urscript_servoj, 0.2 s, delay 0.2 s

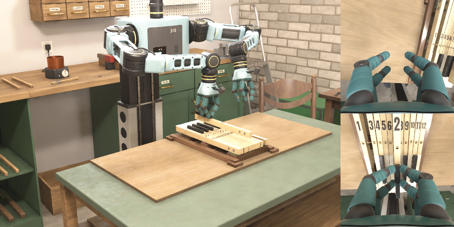R joints 78 22 -89 98 -102 91 -14, 431 -33 132, 0 -5 -100, 0 -100 5, 4, tips 18 -9 130, 19 11 131, -19 11 130, -19 -9 130. L joints 75 68 -87 131 -116 72 -13, 426 197 153, 31 -10 -95, 15 -98 16, 30, tips 19 23 131, 19 -23 131, -19 -23 131, -19 23 131. Torso joints 765. Base. Camera 1696 -1213 652, -76 59 -29, 62 78 -2
servoj([1.3590, 0.3823, -1.5522, 1.7123, -1.7849, 1.5822, -0.2401]) # right
rq_move(246) # right
set_thumb([0.018, -0.009, 0.130]) # right
set_index([0.019, 0.011, 0.131]) # right
set_middle([-0.019, 0.011, 0.130]) # right
set_ring([-0.019, -0.009, 0.130]) # right
servoj([1.3127, 1.1797, -1.5223, 2.2911, -2.0190, 1.2649, -0.2283]) # left
rq_move(187) # left
set_thumb([0.019, 0.023, 0.131]) # left
set_index([0.019, -0.023, 0.131]) # left
set_middle([-0.019, -0.023, 0.131]) # left
set_ring([-0.019, 0.023, 0.131]) # left
set_torso([0.765])
set_base([0.000, 0.000, 0.0000])

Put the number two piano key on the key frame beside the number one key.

servoj([1.3486, 0.1372, -1.5671, 1.4786, -1.8079, 1.5617, -0.2254]) # right
rq_move(255) # right
set_thumb([0.018, 0.016, 0.115]) # right
set_index([0.019, -0.028, 0.103]) # right
set_middle([-0.019, -0.024, 0.106]) # right
set_ring([-0.019, 0.026, 0.105]) # right
servoj([1.3128, 1.1808, -1.5217, 2.2915, -2.0180, 1.2640, -0.2293]) # left
set_middle([-0.019, -0.023, 0.132]) # left
set_base([0.000, 0.000, 0.0002])
